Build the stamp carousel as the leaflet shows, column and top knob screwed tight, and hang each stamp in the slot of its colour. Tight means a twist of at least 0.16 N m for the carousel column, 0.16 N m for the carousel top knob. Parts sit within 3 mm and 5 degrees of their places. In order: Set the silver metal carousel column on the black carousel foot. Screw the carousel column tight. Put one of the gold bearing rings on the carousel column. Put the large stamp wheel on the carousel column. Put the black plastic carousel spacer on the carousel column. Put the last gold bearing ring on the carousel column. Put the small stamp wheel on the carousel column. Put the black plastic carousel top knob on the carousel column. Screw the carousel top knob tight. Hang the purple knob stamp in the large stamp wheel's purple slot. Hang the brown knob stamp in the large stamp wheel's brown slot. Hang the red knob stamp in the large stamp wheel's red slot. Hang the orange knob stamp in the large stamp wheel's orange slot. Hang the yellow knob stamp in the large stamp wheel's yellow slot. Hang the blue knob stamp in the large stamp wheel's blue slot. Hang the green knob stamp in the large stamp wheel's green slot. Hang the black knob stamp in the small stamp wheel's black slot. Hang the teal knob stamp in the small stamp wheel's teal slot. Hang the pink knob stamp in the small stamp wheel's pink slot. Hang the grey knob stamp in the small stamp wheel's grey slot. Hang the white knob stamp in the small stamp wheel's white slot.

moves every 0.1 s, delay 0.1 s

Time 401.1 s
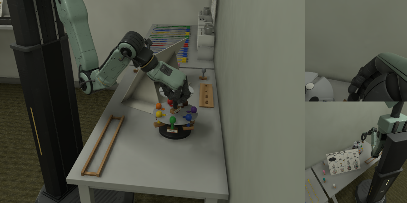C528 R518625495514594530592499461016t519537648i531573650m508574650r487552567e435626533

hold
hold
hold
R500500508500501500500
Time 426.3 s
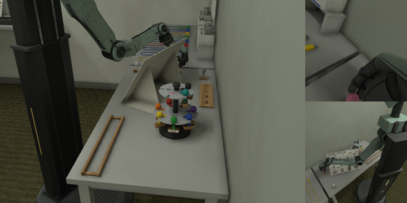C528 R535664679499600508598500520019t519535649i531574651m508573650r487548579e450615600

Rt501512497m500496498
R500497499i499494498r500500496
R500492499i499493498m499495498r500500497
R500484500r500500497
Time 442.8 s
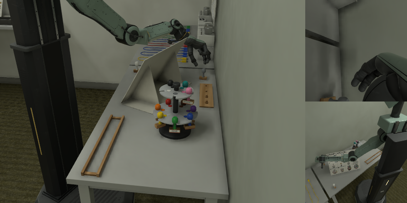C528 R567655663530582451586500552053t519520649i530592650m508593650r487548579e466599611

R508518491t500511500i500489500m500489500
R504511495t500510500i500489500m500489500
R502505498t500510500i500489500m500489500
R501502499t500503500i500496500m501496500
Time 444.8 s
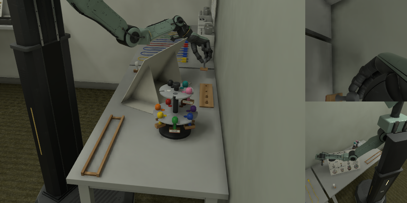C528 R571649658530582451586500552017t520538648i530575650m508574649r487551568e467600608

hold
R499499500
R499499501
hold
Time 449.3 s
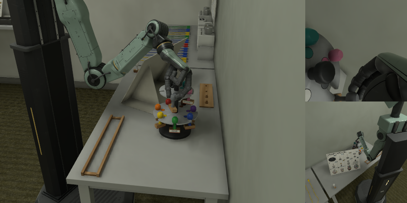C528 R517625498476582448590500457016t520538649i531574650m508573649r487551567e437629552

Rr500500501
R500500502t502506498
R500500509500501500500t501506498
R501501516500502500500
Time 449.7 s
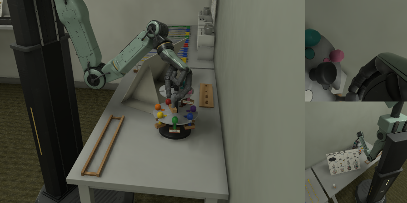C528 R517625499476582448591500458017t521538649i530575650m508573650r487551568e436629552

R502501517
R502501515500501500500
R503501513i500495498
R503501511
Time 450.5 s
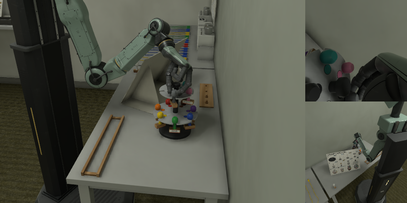C528 R519626509475582448590500456017t521538649i531574650m508573650r487552568e437629555

R507500500500479500500
R508500500500476500500t500508498i499495499m500498499
R509500501500474500500t500509498
R509500502500473500500i499494498m500497498
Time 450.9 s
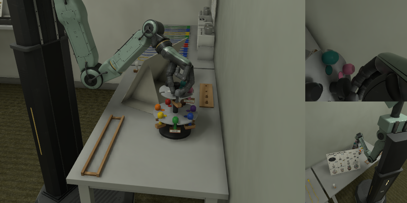C528 R522626510491582443599500484017t520538649i531574650m508573650r487552568e432630554

R508500503501473499500i499494498
R507500504501474499500r500500499
R506500504500478500500
R505500503500483500500
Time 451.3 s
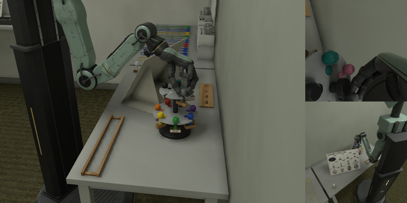C528 R527625511514582444597500524016t519538649i531574650m508573649r487551568e428631553

R503501502501490500500
R501502500
Rt502508498i499496499m500498499
R500501500500500500500t502506498
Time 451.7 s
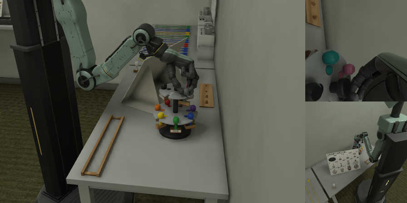C528 R529626512523582448592500540016t519538649i531574650m508572649r487551567e428630551

Rr500500501
R500500500m500499500
Rt501505499i499497499
Rt500502500i500499500r500500499
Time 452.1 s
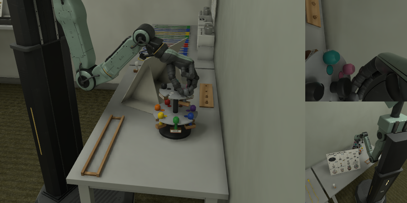C528 R529626512523582448592500540016t520537648i531574650m509573649r487551568e428630551

Rt500499500i500501500m500500499r500500499
Rm500501500
Rt500499500i500501500
Rt500499500i500502500m500502500
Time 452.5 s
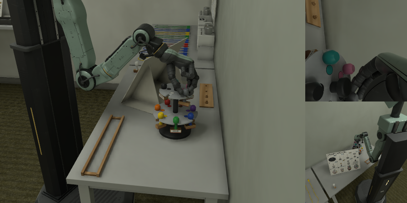C528 R529626512523582448592500540019t520536649i531575650m509573649r487551567e428630551

Rt500497500i500504500m500503500
Rt500494500i500509500m500508500r500499504
Rt500491500i500513500m500511501r500498506
Rt500489500i500516500m500512501r500499506
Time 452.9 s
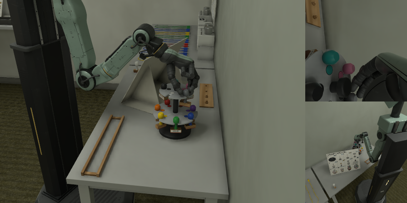C528 R529626512523582448592500540026t520533649i531579650m509577649r487551568e428630551

Rt500490500i500516499m500511501r500499507
Ri500512499r500499506
Ri500505500r500499505
Ri500496501
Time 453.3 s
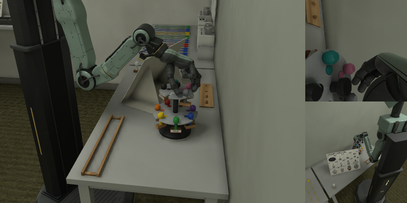C528 R529626512523582448592500540054t520521649i531598649m509591650r487549577e428630551

Rt500499500i500493501
Rr500500501
hold
R500495501i500498500
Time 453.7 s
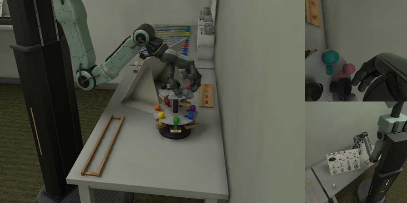C528 R529626512523582448592500540054t520520649i531594650m509592650r487549579e428630551

R500490502
R500484507501499500500
R499479515503499500500
R498480531506498501500
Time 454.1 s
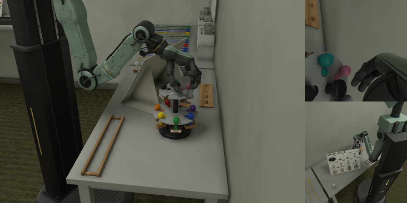C528 R529622514523582448591500541053t520520649i531592650m509592650r487549580e430630551

R498483546509496502500
R497486555512495502500
R497488557513494503500
R497488557513494503500
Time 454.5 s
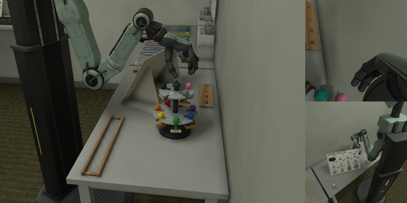C528 R528614532524588460589496545053t520520649i531592650m509592650r487549580e436629552

R498489558513494503500
R498489558513494503500
R497489559514494504500
R497490559514494504500
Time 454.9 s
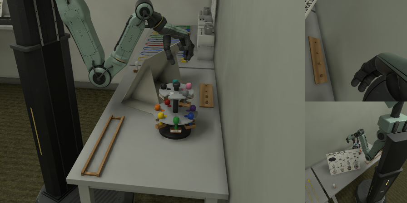C528 R526610558523595479585491552053t520520649i531592650m509592650r487549580e442628555

R498490558513494504500
R498489558513494504500
R498489558513494504500
R498490558513494504500
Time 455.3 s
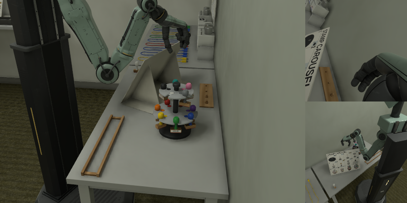C528 R524605585518598498581486557053t520520649i531592650m509592650r487549580e448626561

R498490559514494504500
R497492559513494505500
R495494558512493505500
R490503557510489505500
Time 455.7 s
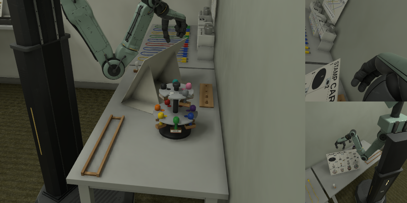C528 R523601611510598517577481560053t520520649i531592650m509592650r487549580e452623568

R484512555507486506500
R478522550504483506500
R474529546502481506500
R472533543500480506500
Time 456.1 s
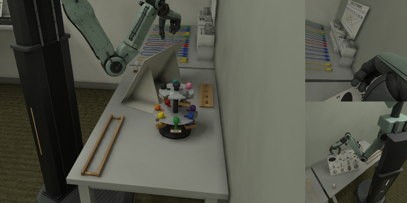C528 R516604633499596527568481571053t520520649i531592650m509592650r487549580e451623574

R472534543499479505500
R472534543498479505500
R471533543498479505500
R471533543498479505500
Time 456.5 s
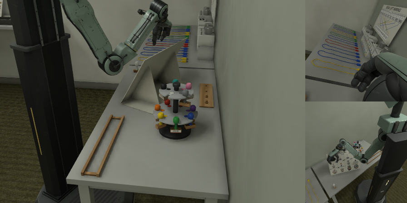C528 R502620654481596520541489591053t520520649i531592650m509592650r487549580e448623579

R471534543497480504500
R471534543497480504500
R471535542497480504500
R474535538497483503500
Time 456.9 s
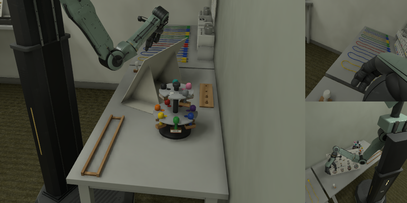C528 R490633670471595509515495599053t520520649i531592650m509592650r487549580e448621588

R478534531498486502500
R485529518500492501500
R492523507500497500500
R497514502
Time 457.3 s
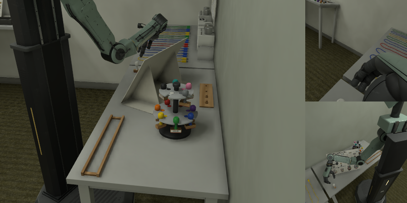C528 R478649685466594496489501599053t520520649i531592650m509592650r487549580e449617597

hold
hold
hold
R495513500501500500500t500503500i500496500m500496500
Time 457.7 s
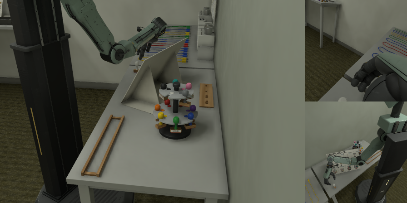C528 R478652686466594496489501599053t520520649i531592650m509592650r487549580e448617596

R490526501501501500500t500507500i500493500m500492500
R488527501t500510500i500490500m500490500
R491519502t500511500i500489500m500489500
R495512501t500510500i500489500m500489500
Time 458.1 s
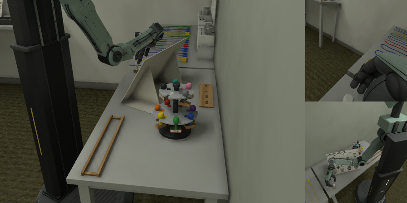C528 R474660686466594497490500599040t520526649i531586650m509585650r487549580e445619594

R498507500t500510500i500489500m500489500
R499503500t500509500i500494500m500494500
Rt499500500i500495500m500496500
Rt500502499i500498499m499498499r500500499
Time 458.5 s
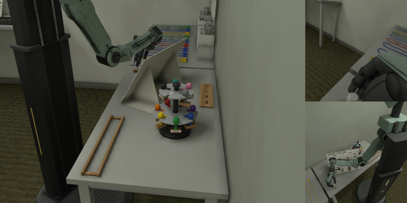C528 R473664686466594497490500599018t520536649i531574651m509573651r487549580e444620594

Rt501506497i499496498m499496497r500500497
Rt501511497r500500496
R500499500t501510497
R500496500i499495499m500496499r500500497
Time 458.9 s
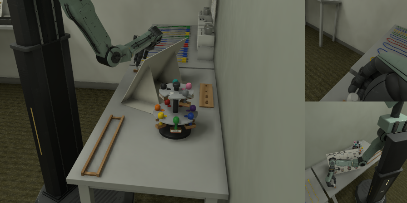C528 R473664686466594497490500599017t520536648i531573650m508572649r487549577e444620594

R500492500m500495499r500500497
R500484500t500508498r500500497
R500476499r500501497
R500470500r500501497
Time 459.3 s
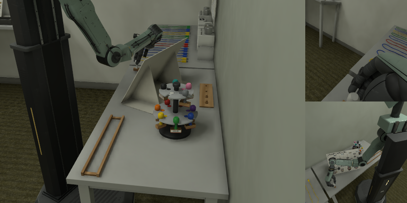C528 R473661686466594497490500600016t520537648i531573650m508572650r487549573e444620594

R500470500
R500481500r500501497
hold
R500500500
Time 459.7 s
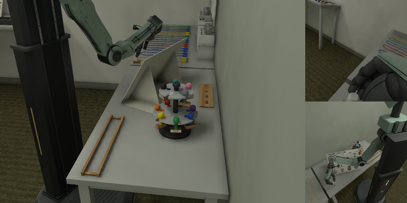C528 R473649686467594497490499600016t520536648i531573650m508572650r487550570e445619595

Rr500501498
R501498498501501501500
R505489488503505505500
R510478475505511510500
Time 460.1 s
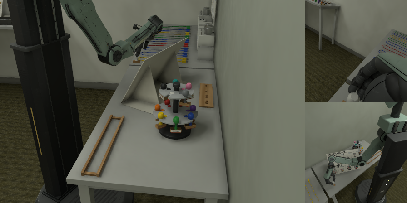C528 R473648686465594499492498600016t520537648i531573650m508572650r487551567e446619595

R515469464509517513500
R517464457511520515500
R517462454513521516500
R517461454514521516500
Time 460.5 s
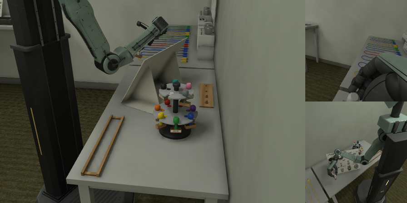C528 R479634671450584523520485597016t520536648i531573650m508572650r487551567e443624582

R517462454515521514500
R516462454516521513500
R514462455517521512500
R514462455518521511500
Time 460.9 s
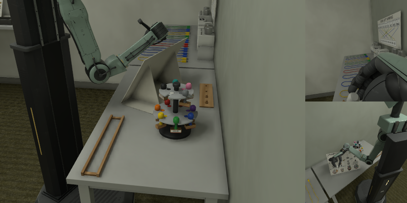C528 R486618654447566554550473582016t520536648i531573650m508572650r487551567e434629567

R514462455519521509500
R514463456519521508500
R513463456519521506500
R512464455518521504500
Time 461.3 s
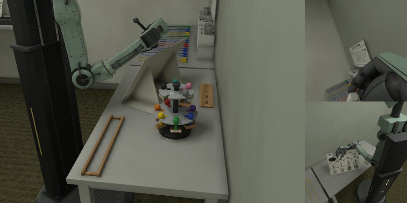C528 R494598633466537586579462548016t520536648i531573650m508572650r487551567e419632559

R511468452514519501500
R510473450508516498500
R509479448500513496500
R508485447493510495500
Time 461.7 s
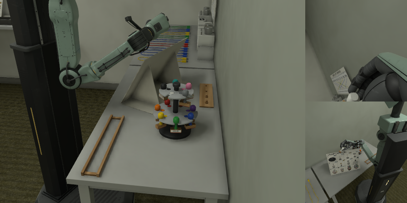C528 R500584612491522597588456518016t520536648i531573650m508572650r487551567e407632558

R507489447489508495500
R507491447487507495500
R507492446485507495500
R506491443484507495500
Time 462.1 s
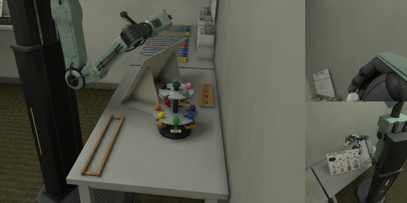C528 R504580591504536593587452514016t520536648i531573650m508572650r487551567e415632557

R506491441484507495500
R507491441484507495500
R507491442484508496500
R506491442484508496500
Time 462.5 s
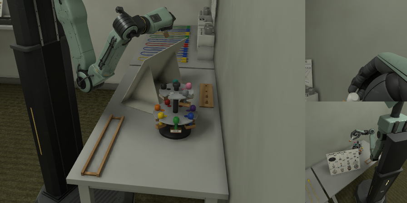C528 R508577562520557580584448516016t520536648i531573650m508572650r487551567e429630545

R506492442484508495500
R507492442483508495500
R507491442483508496500
R507491442484508496500
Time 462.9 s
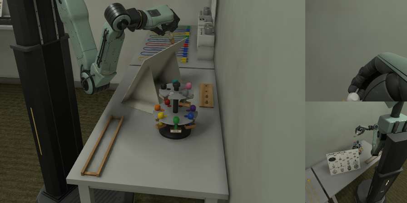C528 R511574536534572561582446518016t520536648i531573650m508572650r487551567e438624529

R506495442484509497500
R505501443484512499500t499508498i499494498
R502515452486516505500
R497533464491521512500
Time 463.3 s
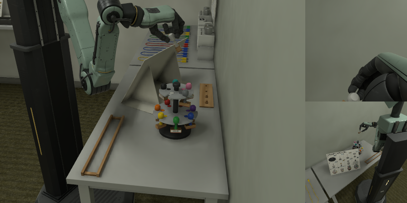C528 R514574510543582537584448517016t519536648i530572650m508572650r487551567e442618515

R493547478497525516500
R491555489502526518500
R490558494506526519500
R490559493508526518500
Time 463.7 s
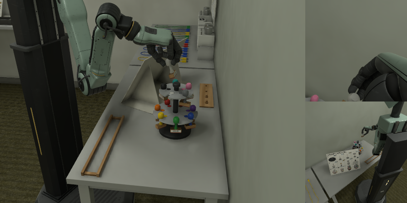C528 R510595501532592523594471485016t519536648i530572650m508572650r487551567e436623524

R491557494509525516500
R492552496509522513500
R496542500507517509500
R501530505504510505500
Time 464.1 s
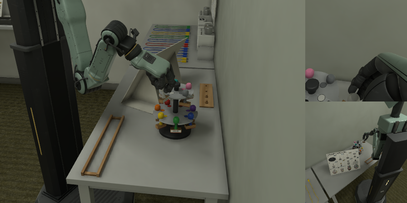C528 R506619499520594528587496450016t519536648i530572650m508572650r487551567e428629539

R502517506502504503500
R501507503
hold
hold
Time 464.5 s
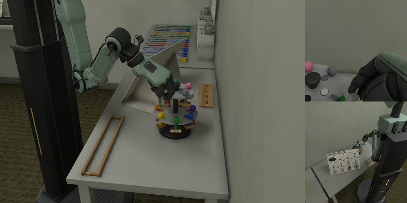C528 R507625501518594529584501445016t519536648i530572650m508572650r487551567e425630544

R501499502499501500500
R503499509499503499500
R505500515500505499500
R507501515500504500500
